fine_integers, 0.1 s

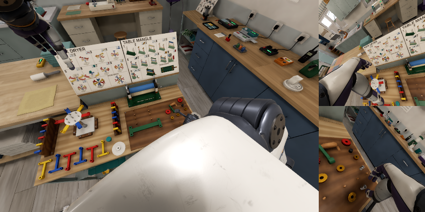R 215 -426 64, 0 0 -100, 17 -99 0, 28, tips 15 25 124, 24 68 125, 6 69 125, -10 40 66, -22 40 59. L 563 -5 568, 0 0 -100, -100 0 0, 96, tips 15 12 123, 21 -106 124, 4 -106 125, -13 -107 122, -28 -104 102. Base. Head -39 57. Camera 104 -44 783, 42 -34 -84, -63 -78 0
21542,-42586,6395,31258,2680,-45,2823,1528,2516,12400,2374,6809,12507,566,6868,12465,-973,4020,6580,-2158,3960,5917,56313,-526,56839,22212,-22210,1,9600,1510,1198,12309,2107,-10568,12423,400,-10622,12529,-1252,-10687,12155,-2813,-10440,10220,0,0,0,-6764,9995

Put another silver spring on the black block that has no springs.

21652,-42289,4295,31263,2678,-46,2819,1543,2445,12399,2373,6802,12508,561,6921,12462,-977,4082,6524,-2140,3961,5928,56305,-549,56833,22211,-22211,2,9600,1510,1198,12309,2107,-10568,12423,400,-10623,12529,-1252,-10687,12155,-2813,-10440,10220,-3,-20,1,-6778,9984
